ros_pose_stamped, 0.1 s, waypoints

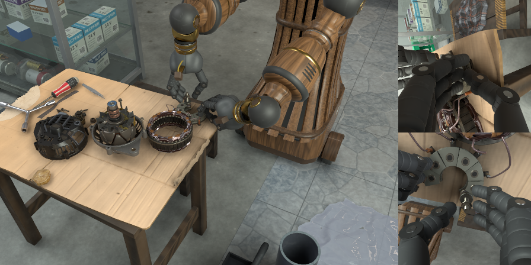R 491 -193 555, 0 0 -100, 35 -94 0, 22, tips 0 -20 145, 23 19 146, 0 19 147, -23 19 146. L 513 -112 526, -30 -79 -54, 20 50 -84, 0, tips 0 7 144, 23 -3 145, 0 -7 147, -23 -7 147. Camera 1271 288 1242, -64 -37 -68, -48 88 -2
right_pose: {position: {x: 0.4910, y: -0.1927, z: 0.5553}, orientation: {x: -0.984, y: -0.177, z: -0.002, w: 0.000}}
right_gripper: {position: 0.0217}
right_thumb: {thumb_x: 0.0000, thumb_y: -0.0205, thumb_z: 0.1449}
right_index: {index_x: 0.0230, index_y: 0.0187, index_z: 0.1464}
right_middle: {middle_x: 0.0000, middle_y: 0.0189, middle_z: 0.1468}
right_ring: {ring_x: -0.0230, ring_y: 0.0190, ring_z: 0.1462}
left_pose: {position: {x: 0.5130, y: -0.1115, z: 0.5257}, orientation: {x: -0.163, y: -0.863, z: 0.471, w: 0.082}}
left_gripper: {position: 0.0000}
left_thumb: {thumb_x: 0.0000, thumb_y: 0.0065, thumb_z: 0.1437}
left_index: {index_x: 0.0230, index_y: -0.0031, index_z: 0.1455}
left_middle: {middle_x: 0.0000, middle_y: -0.0075, middle_z: 0.1470}
left_ring: {ring_x: -0.0230, ring_y: -0.0075, ring_z: 0.1468}

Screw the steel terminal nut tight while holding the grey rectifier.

right_pose: {position: {x: 0.4908, y: -0.1942, z: 0.5550}, orientation: {x: -0.883, y: -0.469, z: -0.002, w: 0.001}}
right_gripper: {position: 0.0223}
right_thumb: {thumb_x: 0.0000, thumb_y: -0.0206, thumb_z: 0.1449}
right_index: {index_x: 0.0230, index_y: 0.0186, index_z: 0.1461}
right_middle: {middle_x: 0.0000, middle_y: 0.0192, middle_z: 0.1465}
right_ring: {ring_x: -0.0230, ring_y: 0.0188, ring_z: 0.1462}
left_pose: {position: {x: 0.5127, y: -0.1114, z: 0.5244}, orientation: {x: -0.157, y: -0.865, z: 0.469, w: 0.088}}
left_thumb: {thumb_x: 0.0000, thumb_y: 0.0043, thumb_z: 0.1422}
left_index: {index_x: 0.0230, index_y: -0.0032, index_z: 0.1447}
left_middle: {middle_x: 0.0000, middle_y: -0.0043, middle_z: 0.1462}
left_ring: {ring_x: -0.0230, ring_y: -0.0029, ring_z: 0.1451}
